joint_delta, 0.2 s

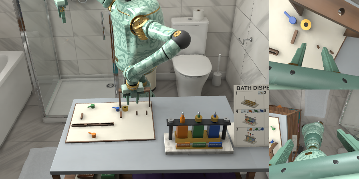R joints 133 27 -103 90 -96 118 -159, 443 -119 438, 0 0 -100, 0 -100 0, 110. L joints 65 109 -95 126 -105 67 -107, 209 443 99, -5 -23 -97, -98 18 1, 40. Torso joints 386. Base. Camera 668 1741 1032, -29 -80 -53, -93 36 -3

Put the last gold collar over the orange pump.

R500500500501500500500500 L489422493495476479548500 B500500500
